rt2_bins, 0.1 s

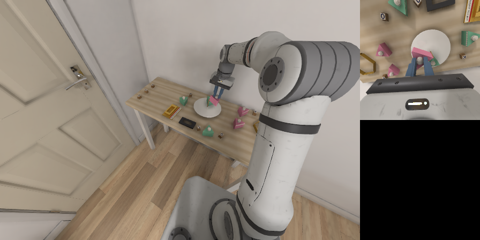R 571 238 961, 0 0 -100, 17 99 0, 18. Base. Camera -9 185 1408, 56 28 -78, 45 -89 0

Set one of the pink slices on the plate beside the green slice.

0 138 143 128 128 127 147 218 128 128 128
